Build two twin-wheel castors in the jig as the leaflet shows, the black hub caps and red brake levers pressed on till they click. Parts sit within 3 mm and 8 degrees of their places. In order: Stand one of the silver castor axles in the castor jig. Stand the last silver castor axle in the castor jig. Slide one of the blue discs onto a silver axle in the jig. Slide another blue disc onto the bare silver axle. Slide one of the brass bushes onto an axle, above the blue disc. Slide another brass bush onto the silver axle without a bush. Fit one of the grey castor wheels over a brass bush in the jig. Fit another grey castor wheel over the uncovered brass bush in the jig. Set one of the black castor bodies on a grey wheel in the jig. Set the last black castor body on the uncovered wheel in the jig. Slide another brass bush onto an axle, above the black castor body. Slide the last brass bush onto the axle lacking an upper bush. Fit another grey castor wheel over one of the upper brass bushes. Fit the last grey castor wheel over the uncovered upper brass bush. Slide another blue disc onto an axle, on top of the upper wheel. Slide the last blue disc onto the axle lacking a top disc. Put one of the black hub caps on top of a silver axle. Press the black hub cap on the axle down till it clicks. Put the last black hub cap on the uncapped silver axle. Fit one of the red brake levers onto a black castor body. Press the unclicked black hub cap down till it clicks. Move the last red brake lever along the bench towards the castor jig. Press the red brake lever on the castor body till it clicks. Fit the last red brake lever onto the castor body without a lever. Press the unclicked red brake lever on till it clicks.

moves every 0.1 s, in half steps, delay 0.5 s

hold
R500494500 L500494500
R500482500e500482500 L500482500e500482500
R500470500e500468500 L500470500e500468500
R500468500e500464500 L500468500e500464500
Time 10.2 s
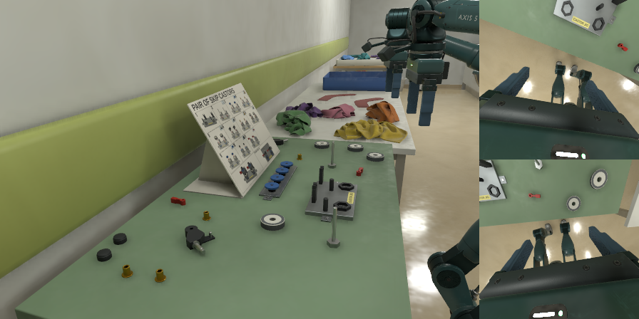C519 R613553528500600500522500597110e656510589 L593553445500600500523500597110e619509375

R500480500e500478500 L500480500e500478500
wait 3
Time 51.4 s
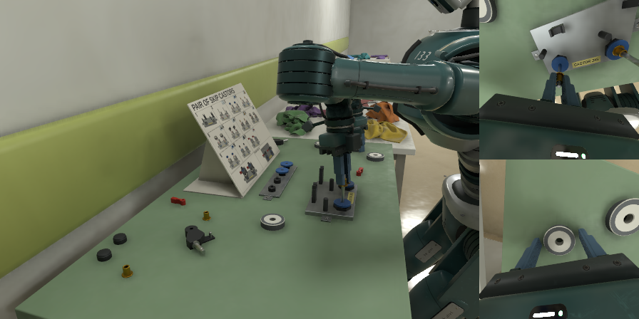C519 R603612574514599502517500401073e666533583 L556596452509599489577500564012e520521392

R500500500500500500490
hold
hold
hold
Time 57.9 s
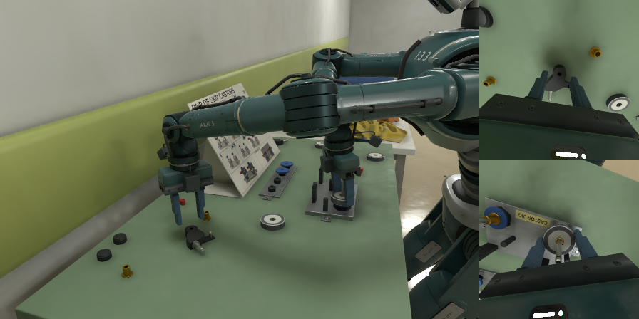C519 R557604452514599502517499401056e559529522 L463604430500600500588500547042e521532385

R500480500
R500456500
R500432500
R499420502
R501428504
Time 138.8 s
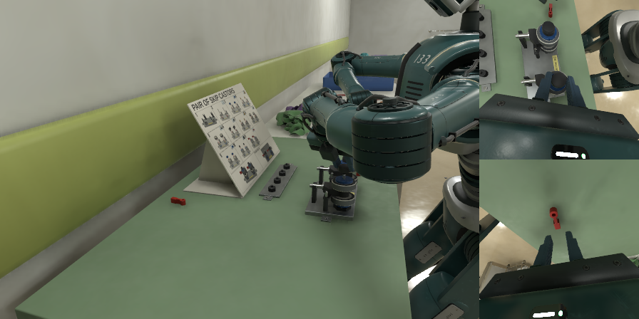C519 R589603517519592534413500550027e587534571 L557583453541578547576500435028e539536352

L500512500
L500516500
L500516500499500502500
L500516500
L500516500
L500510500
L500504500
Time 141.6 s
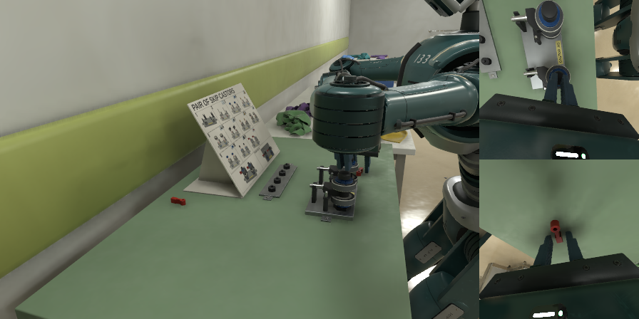C519 R589611517520592534414500551023e586540570 L557584452520595524576500435008e528530366

L500504500e497490510
L500508500
L500512500
L500516500
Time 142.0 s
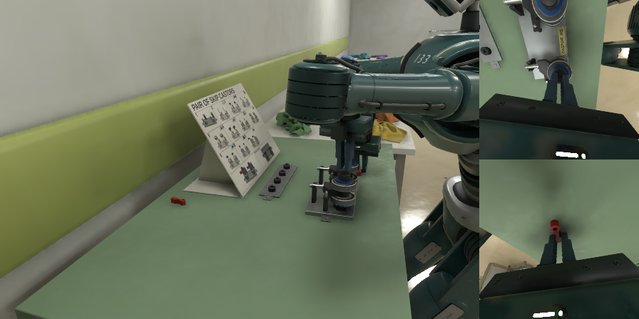C519 R589611517520592534414500551011e586540570 L557584452504600505576500435008e522524382

L500518500
L500524500
L500530500
L501534498
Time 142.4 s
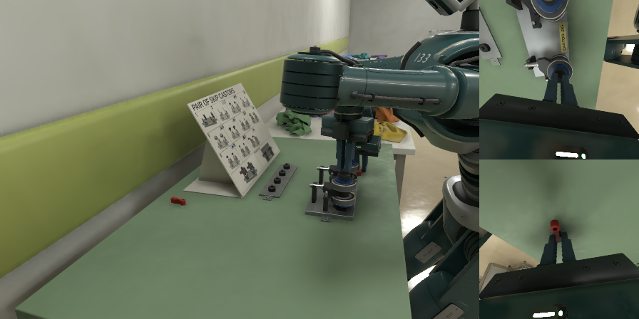C519 R589611517520592534414500551011e586539570 L556585452500600501576500435008e521523386

hold
hold
hold
hold
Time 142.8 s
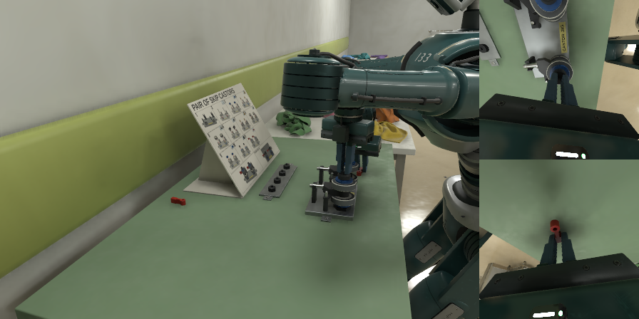C519 R589611517520592534414500551011e586539570 L557587452500600501576500435008e521524386

R496500501
hold
hold
R496500501
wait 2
R496490501500504500500 L498520499
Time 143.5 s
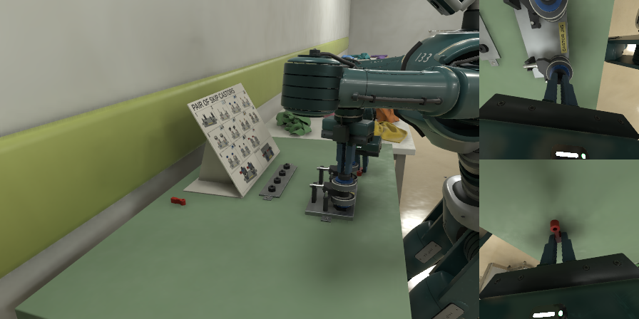C519 R589611517520592534414500551011e586540570 L557587452500600501576500435008e521524386

R493480502500508500500 L498508499501498498500
R487472500500518500500 L496496501503492497500
R482468498500530500500 L489484503508486496500
R477466494500538500500 L470476507510476495500
R475466492500540500500 L451476509513470494521
R477470488501540498500e498482499 L431484511513466492500
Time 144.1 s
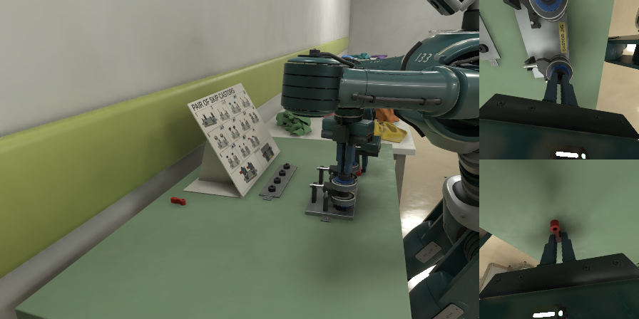C519 R589611517520592534414500551011e586539570 L557587452500600500576500435008e521524386

R475472486500540500500e496484494 L420492512515466492500
R476476482500540500500e495486496 L412496513515466494500
R477478480500540500500 L405500513516466495500
R475478479500540500500 L399502513516466497500
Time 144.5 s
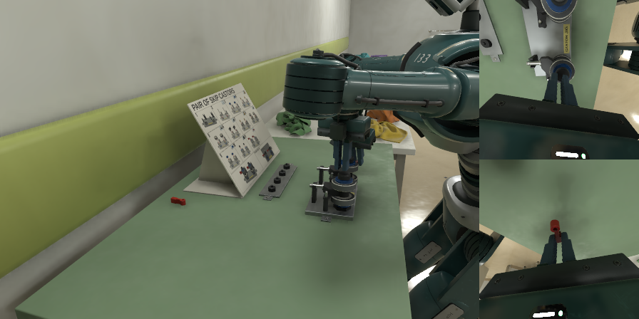C519 R586605517524592530423500564011e588536572 L555585453503600503580500441008e522524382

R476478477500540500500 L395506512516466497500
R478480478500540500500 L393508513515466499500e503512490
R476482477500540500500 L389510512517466499500e503508499
R476484475500540500500e494494494 L389512512516466501500
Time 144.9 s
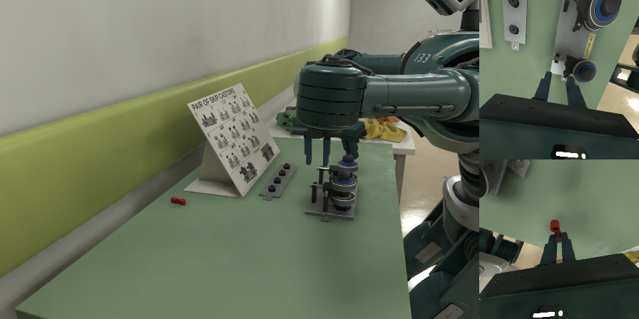C519 R581599514532592522444500583011e587532572 L541582455506599514592500462029e525526372

R477484474500540500500 L389514512516466501500
R475482473500540500500 L391514513516466503500
R477488474500540500500 L391520513516466503500
R477488474500540500500 L392520515515466505500
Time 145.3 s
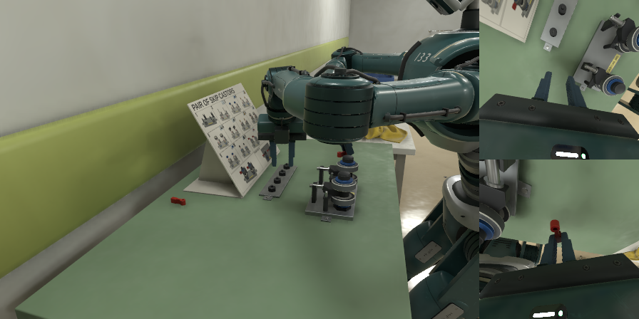C519 R576593509538592510474500597011e586531571 L517582458504596528599499488029e527529369

R477486474500542500500 L394524516515466505500
R478488472500542500500 L400526518515466507500
R478488472499540502500 L405530520515466507500
R478490472499540502500 L410534523516464509500
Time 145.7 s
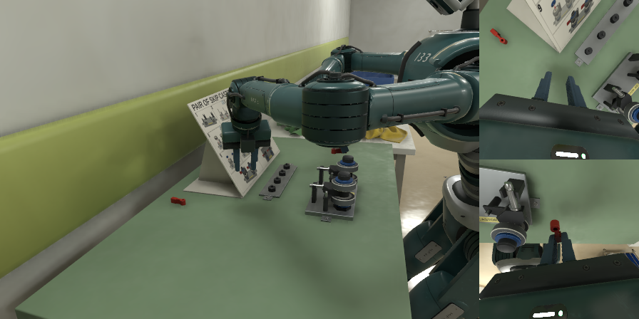C519 R571590505539592500499500600011e585530569 L496584460497593537600499510029e526531370

R480490472500540500500e497490497 L420538525516466509500e489522541
R480492472498540499500e499488497 L437542526514468509500
R480492472500540500500e496492494 L454544525511470510500
R480494472500540500500e497496497 L477538526508478507500
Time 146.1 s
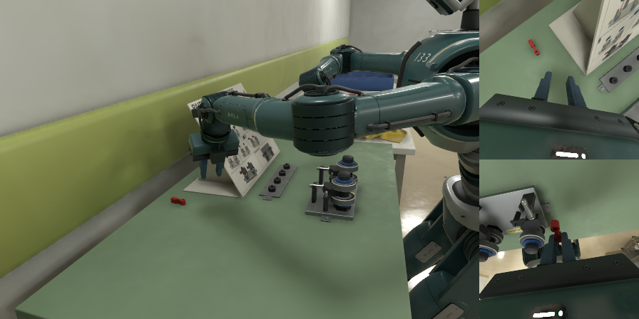C519 R566587498538592488532500595011e584529569 L471590463483587545593500537029e523536377

R480494472500540500500 L494524525504486506500
R481496473499540502500 L503514516
R481498473499540502500
R483500474500540500500
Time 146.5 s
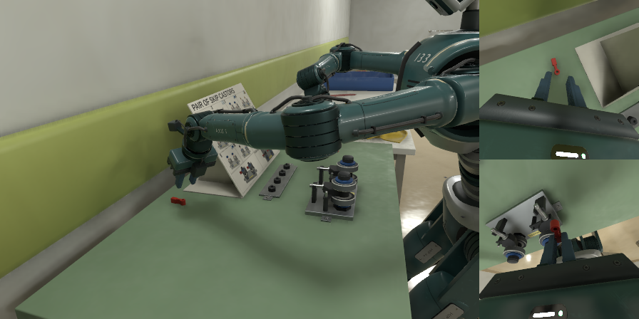C519 R561585492532592477558500581011e583527568 L454597468466581548582499558029e521541385

R483500474498540499500 L500500500
R485500474500540500500
R485502474500540500500
R487504475500540500500
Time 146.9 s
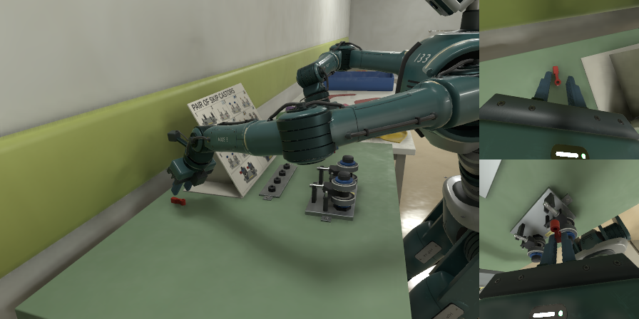C519 R557583487524592469579500561011e583526567 L451603472458578546574500567029e520543389

R488508477499540502500e494486492
R490510478499540502500e494484492
R492512479500540500500e491488489
R497514478500540500500e491490489
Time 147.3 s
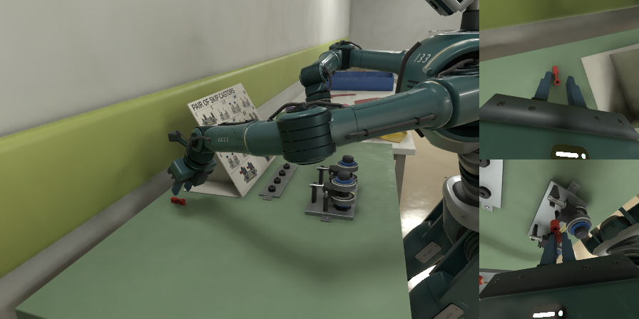C519 R554583481514592463593500536011e582525567 L451603472458578546574500567029e520544389

R498518480500540500500e490488486
R504522482498538499500
R507524485498536499500
R509522492500528500500
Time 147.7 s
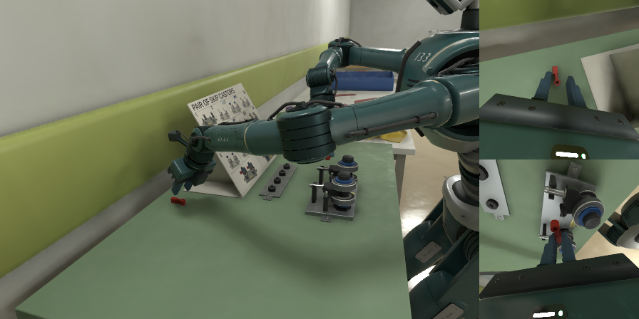C519 R551585476502592460600501508011e581523565 L451603472458578547574500567029e520543389

R508516496500518500500
hold
hold
R501500498
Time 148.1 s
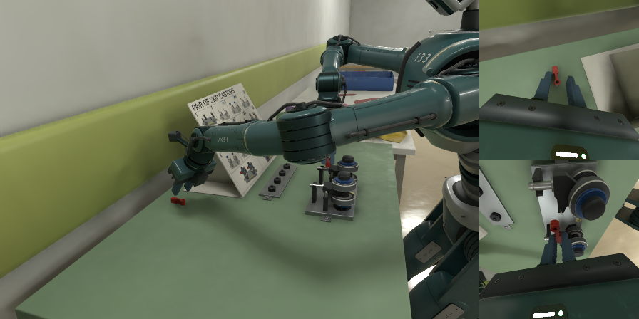C519 R551588472492592461598500480011e579521562 L451603472458578547574500567029e520543389

hold
R500500500
hold
hold
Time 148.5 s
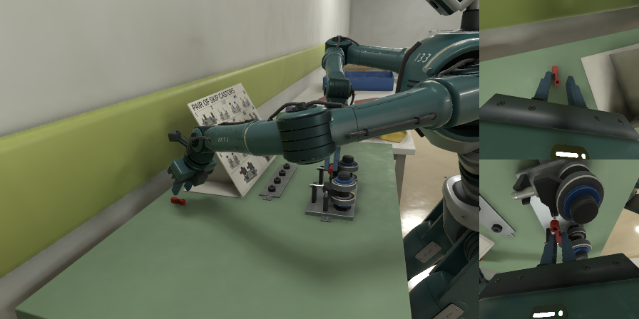C519 R552592471486592462594500466011e578522561 L451603472458578547574500567029e520543389

hold
hold
hold
R502502501
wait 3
R500508500 L500508500
R502518501 L499516502
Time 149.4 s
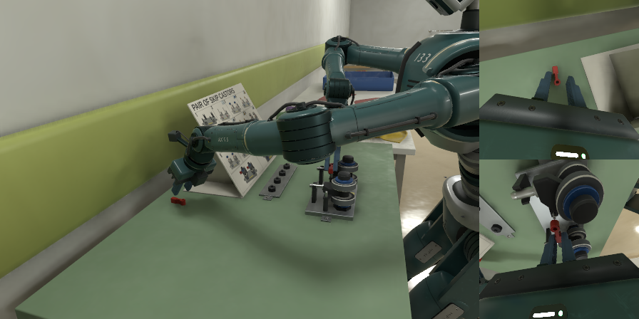C519 R552592470486592462594500466011e578522561 L451603472458578547574500567029e520543389

R502522501 L499528502
R500520500 L499534502
R500520500 L500532500
R502522501 L500522500
R502514501 L500512500
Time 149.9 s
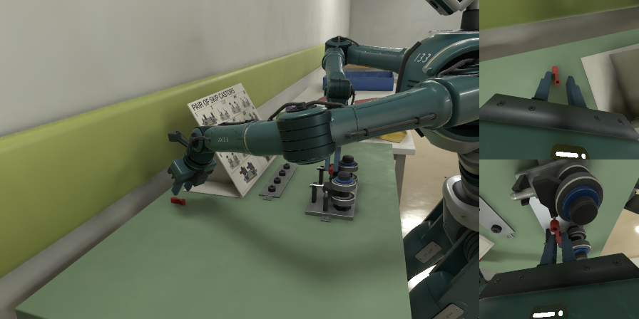C519 R553593470486592462594500466011e578522561 L451604472458578547574500567029e520544389

hold
hold
L500500500500500500470
hold
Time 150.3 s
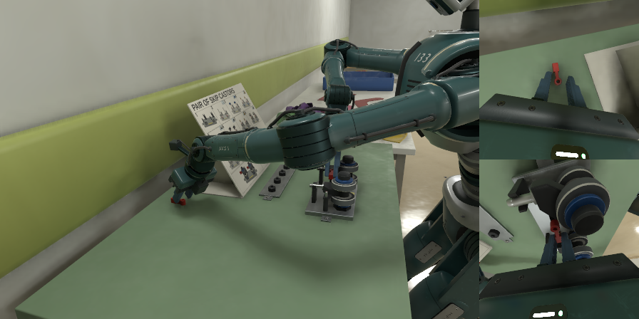C519 R553597470486592462594500466011e577525561 L451610473458578547574500567029e521547391

hold
hold
hold
hold
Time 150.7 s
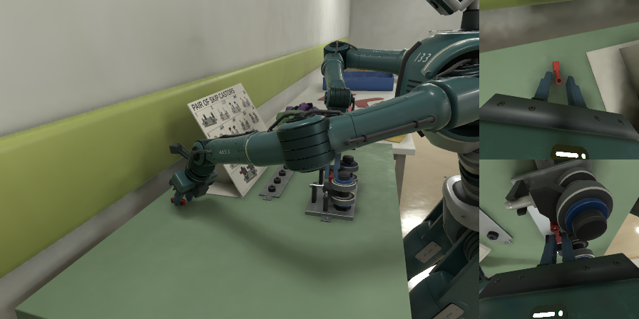C519 R553598470486592462594500466011e577525561 L451611472458578547574500567029e521548391

hold
hold
L500490500500498500500
L501482498500494500500
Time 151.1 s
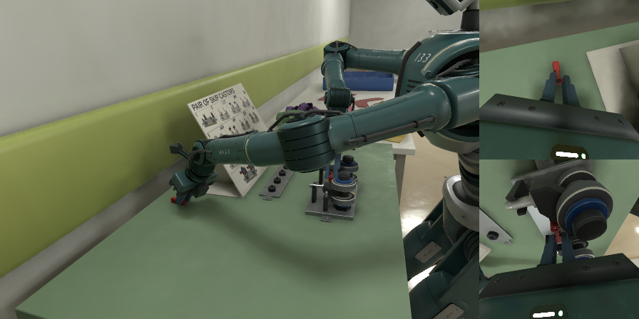C519 R553598470486592462594500466011e577525561 L451611472458578547574500567013e521548391

L508480490500486500500
L516488478500476500500
L529492463500468500500
L541494452500464500500
L550496445500462500500e512490449
Re499494497 L556500438503462499500
L559502435503462499500
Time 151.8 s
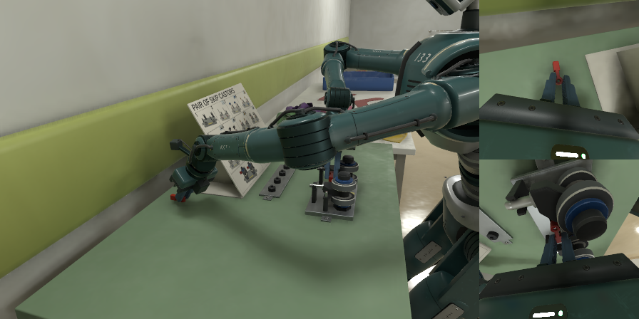C519 R553598470486592462594500466011e577525561 L452608472456578544571500570013e521546390

L562504432500462500500
L565506429500462500500
L568506427500462500500
L571506424501460498500
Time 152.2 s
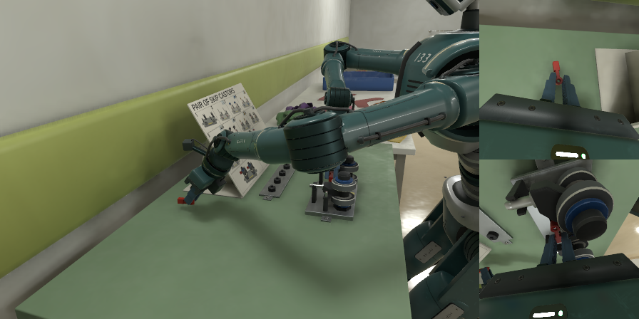C519 R553598470486592462594500466011e577526561 L460607462446578532552501586013e523544380

L571506424500462500500
L568504426500464500500e524502464
L564504433498468499500e521498469
L548502450499476497500e515498480
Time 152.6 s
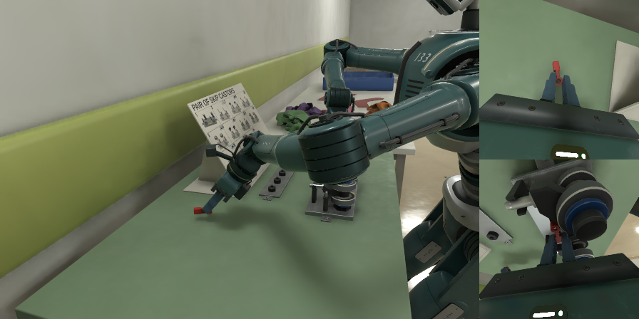C519 R553598470486592462594500466011e577524560 L473607448439577517527500596013e528545369

L529504469499484497500e508498488
L513508485
L504512495
L500516500500500500500
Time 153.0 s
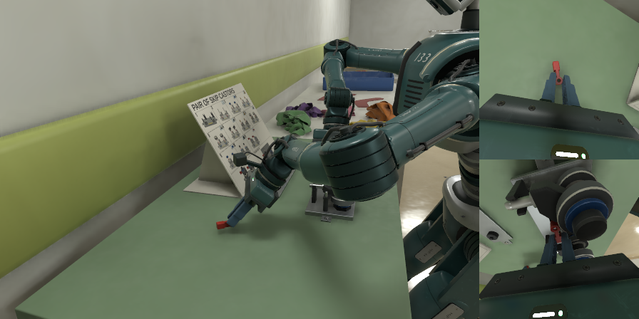C519 R553598470486592462594500466011e577524560 L488608433436577501501499600013e533546360

L499514502
L500508500
R500506500500500500510 L500504500500500500516
hold
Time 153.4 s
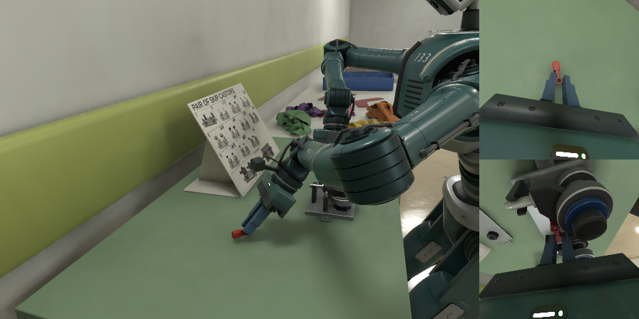C519 R553598470486592462594500466011e577524560 L495609425437578493488500599013e535546357

hold
hold
R500496500 L500498500
R500488500 L500486500
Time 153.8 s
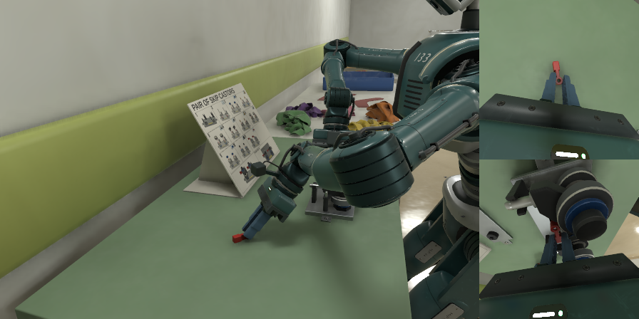C519 R553598470486592462594500466011e577524560 L495611425437578493488500599013e535547357

R500478500501500498500 L500474500501498498500
R501476503505500497500 L501474498501496490500
R500480506509500497500 L501482498502494480500
R503488511518500495500 L499490497505490470500
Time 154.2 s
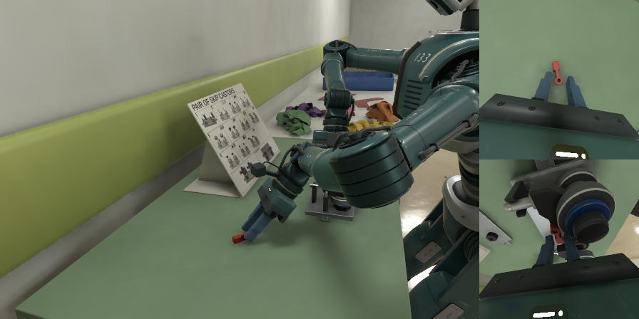C519 R553599470486592463594500466021e576525560 L495611425437578492488500599029e535547357

R503496516524500491479 L499492497507488466497
R505500518531500489500 L497496497508488463500
R504502520532500487500 L497498497508488463500
R505502518531500489500 L495500496508488463500
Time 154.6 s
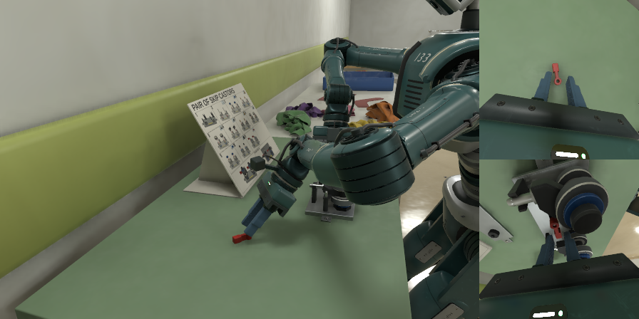C519 R553595471487592464594500466021e577522560 L495607425440579492487500599029e536545357

R505502516526500492500 L495500496510488463500
R503504511519500494500 L495500496512486464500
R502504507512500495500 L495500496512486464500
R501504504 L492500498512488464500
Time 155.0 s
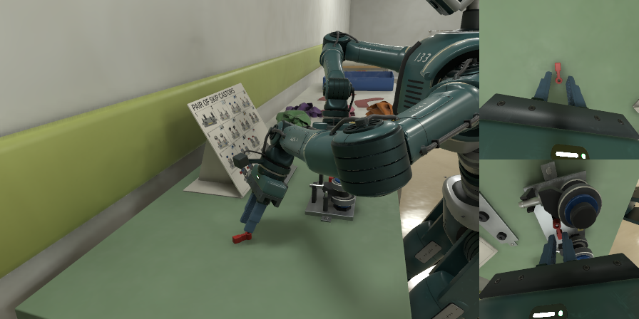C519 R554594474492597479594500466008e573517555 L495606424460591492479500598029e535543357

R501506503503500499500 L492500498512488464500
R500512500 L493498496514488464500
R500516500 L493498496516488465500
R500518500 L492496498515488467500
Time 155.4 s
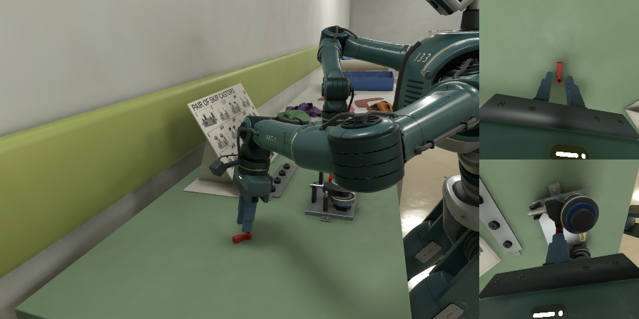C519 R555594477499600497594500466000e570514547 L494606424486599496470500595026e534542358

R500524500 L492496499514488471500e487500519
R500530500 L492496499511492478500e488500517
R500536500 L492496498507494485500
hold
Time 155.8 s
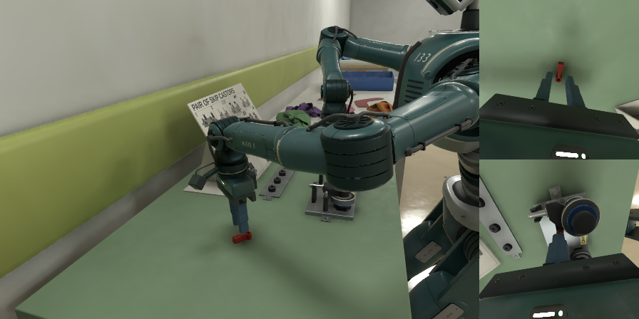C519 R555596477500600500594500466000e569514546 L492605423512599505462500592026e532543362

hold
L497502501
R500536500
hold
